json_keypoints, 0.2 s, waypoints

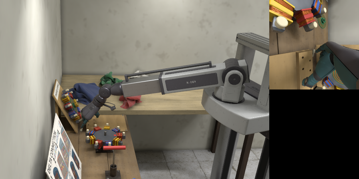R 644 -422 45, -11 -53 -84, 90 30 -31, 65, tips 15 -10 122, 16 103 118, 6 37 87, -9 32 79, -18 32 71. Base. Camera 1131 1182 986, -39 -83 -40, -91 40 7
{"arm": {"points": [657.9, -358.9, 145.8, 606.0, -435.1, 58.0, 682.4, -409.8, 31.8], "thumb": [14.6, -9.7, 122.1], "index": [15.7, 103.4, 118.4], "middle": [5.8, 36.6, 86.6], "ring": [-8.5, 31.7, 79.1], "little": [-18.1, 32.1, 71.1]}, "base": [0.0, 0.0, 0.000]}

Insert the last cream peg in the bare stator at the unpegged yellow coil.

{"arm": {"points": [654.0, -365.8, 142.3, 603.9, -431.9, 45.8, 684.6, -412.9, 28.1], "thumb": [15.5, -9.4, 122.0], "index": [15.6, 103.5, 118.4], "middle": [6.7, 36.1, 86.2], "ring": [-8.6, 31.9, 78.8], "little": [-17.9, 32.8, 70.6]}, "base": [-0.4, 0.7, 0.000]}
